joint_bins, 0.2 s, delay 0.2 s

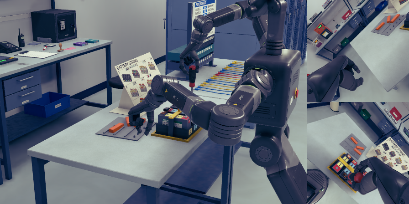R joints 146 40 -129 116 112 -64 54, 380 -155 308, -30 -4 -95, 94 15 -31, 28, tips 15 25 124, 24 68 126, 6 69 125, -10 42 57, -22 41 52. L joints 134 96 -127 128 75 -65 26, 366 371 202, 0 0 -100, -99 17 0, 6, tips 16 -32 124, 16 -62 126, 6 -43 74, -10 -40 66, -22 -39 59. Torso joints 375. Base. Camera -306 1658 792, 42 -85 -31, -90 -44 0

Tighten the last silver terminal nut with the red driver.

123 118 132 122 136 102 215 36 128 128 128 128 128 128 128 128 128 128 128 128 128 128 128 128 128 128 128 127 129 128 16 128 128 128 128 128 128 128 128 128 128 128 128 128 128 128 129 128 128 128
